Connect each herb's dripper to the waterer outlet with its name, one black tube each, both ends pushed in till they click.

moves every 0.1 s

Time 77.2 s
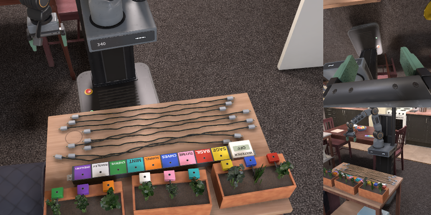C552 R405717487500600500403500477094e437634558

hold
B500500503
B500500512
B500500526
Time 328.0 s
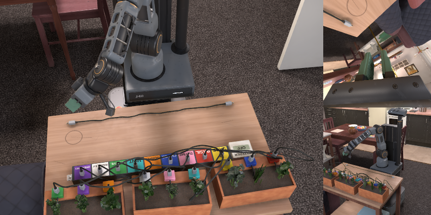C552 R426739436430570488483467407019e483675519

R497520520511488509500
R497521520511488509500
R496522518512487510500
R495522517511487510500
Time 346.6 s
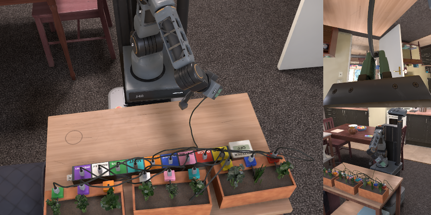C552 R549743455553578533435512575012e494676514

R461475469485493510500
R461477469485493509500
R460478468486492509500
R460481467486492510500
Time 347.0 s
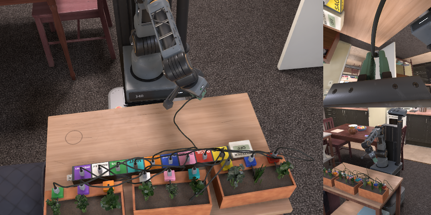C552 R533732442539590521426518564012e492676513

R460483466485492510500
R459484467485493510500
R458486466485493510500
R458488466485492510500
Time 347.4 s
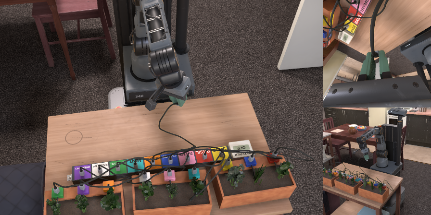C552 R515725429525597504417519553012e490677510

R458491465486492510500
R458492465486492510500
R458494465485492509500
R457496465485492509500
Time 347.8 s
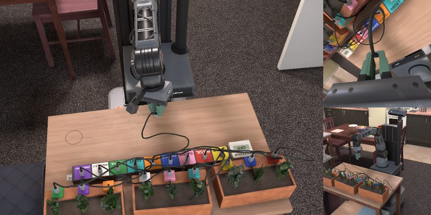C552 R498721415512598487409516539012e488678506

R457499465485493510500
R458502464485493510500
R459506463485492510500
R460511462485492510500
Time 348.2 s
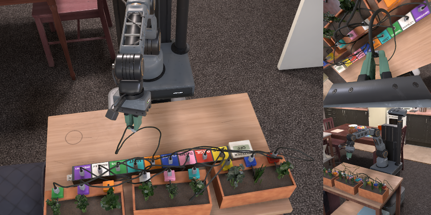C552 R480722400501595467404510527012e485680501

R463517461485492510500
R466522462486493509500
R473528464489494507500
R480530469492496505500
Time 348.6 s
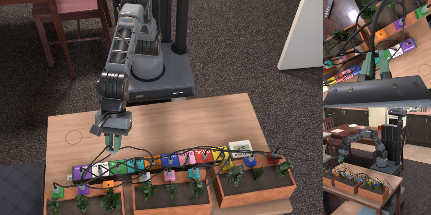C552 R466730385494587450401502516012e481684494

R487530474495498503500
R492528480497499502500
R496522486
R498516491
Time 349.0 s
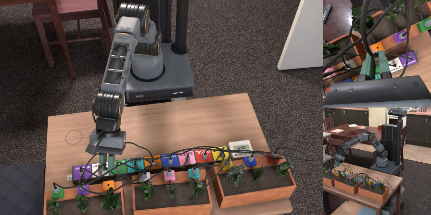C552 R462741377492584446401500514012e479689487

R499508495
hold
hold
hold
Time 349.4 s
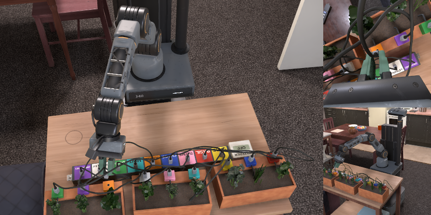C552 R461743375492584446401500514012e479690486

R501506498
R501512497
R501515497
R501514498
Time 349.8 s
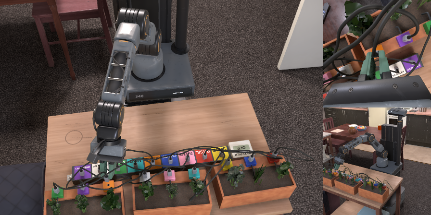C552 R462747374492584446401500514012e479691484

R500512498
R500510499
R500506500
R500505500
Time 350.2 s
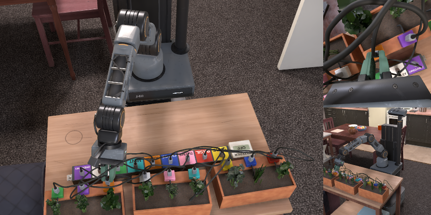C552 R462751374492584446401500514012e479692483

R500505500
R500505500
R500507500501500500500
R500509500502500499500
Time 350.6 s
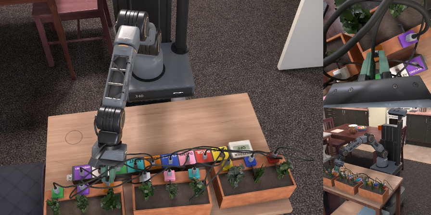C552 R462752374492584446401500514012e479692483

R500510501
R500510501503500500500
R500511501
R501510501
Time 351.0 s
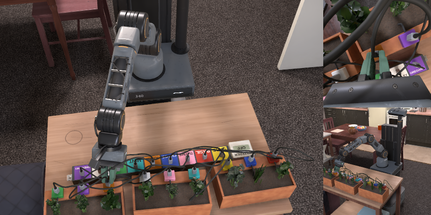C552 R462754374492584446401499514012e479692483

R501510501503500499500
R501510501
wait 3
R500506500502500500500
R500502500501500500500
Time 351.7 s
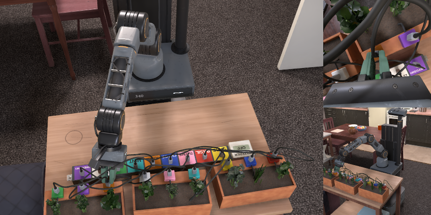C552 R462754374492584446401500514012e479692483

R500500500500500500500
R501499500
hold
R501500500
hold
R500501500
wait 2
R500501500500499500512
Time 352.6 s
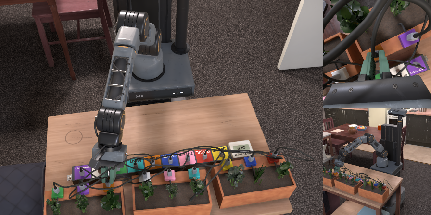C552 R462754374492584446401500514012e479692483

hold
hold
hold
hold
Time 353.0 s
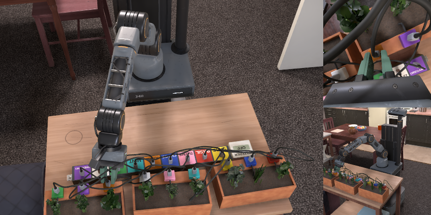C552 R462754374492584446401500514020e479692483

hold
R500495502
R501489506
R502480511
